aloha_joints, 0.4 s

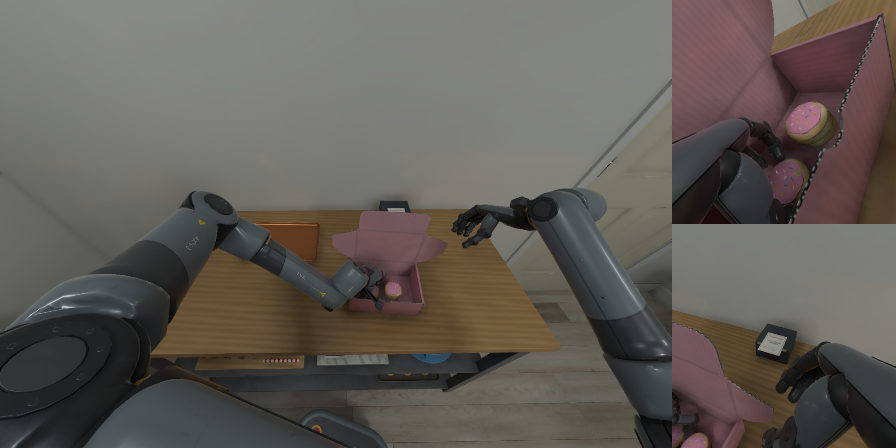R joints 31 42 -16 99 66 -77 27, 620 -182 244, -23 42 -88, 96 26 -13, 40, tips 17 19 124, 26 75 125, 6 75 124, -15 75 121. L joints 67 41 -112 98 10 -42 102, 521 29 5, 0 1 -100, -94 35 1, 30, tips 17 -15 108, 27 -78 109, 6 -45 63, -14 -43 56. Torso joints 779. Base. Head 18 45. Camera 128 24 697, 67 21 -71, 30 -95 0
[1.163, 0.723, -1.959, 1.711, 0.183, -0.731, 1.785, 0.31, 0.017, -0.015, 0.108, 0.027, -0.078, 0.109, 0.006, -0.045, 0.063, -0.014, -0.043, 0.056, 0.546, 0.732, -0.286, 1.726, 1.148, -1.344, 0.468, 0.42, 0.017, 0.019, 0.124, 0.026, 0.075, 0.125, 0.006, 0.075, 0.124, -0.015, 0.075, 0.121, 0.779, 0.000, 0.000, 0.000, 0.306, 0.785]

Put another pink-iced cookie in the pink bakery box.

[1.152, 0.715, -1.955, 1.695, 0.176, -0.726, 1.785, 0.15, 0.018, -0.017, 0.108, 0.027, -0.076, 0.108, 0.006, -0.045, 0.063, -0.013, -0.043, 0.056, 0.548, 0.731, -0.286, 1.724, 1.149, -1.344, 0.467, 0.42, 0.017, 0.018, 0.124, 0.026, 0.076, 0.125, 0.006, 0.075, 0.124, -0.015, 0.075, 0.121, 0.779, 0.000, 0.000, 0.000, 0.306, 0.785]
